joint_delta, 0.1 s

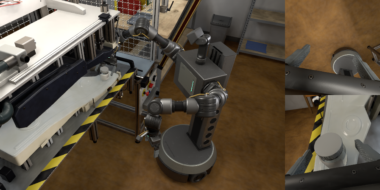R joints 135 5 144 93 76 -1 136, 656 -269 1028, 58 64 -50, 77 -63 8, 110. L joints 128 36 -132 86 -76 31 132, 564 387 930, 0 0 -100, 0 -100 0, 110. Torso joints 570. Camera 939 1126 2010, -30 -70 -65, -93 37 3

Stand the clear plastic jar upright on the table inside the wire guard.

R488485504513486467474500 L500499500500500500500500
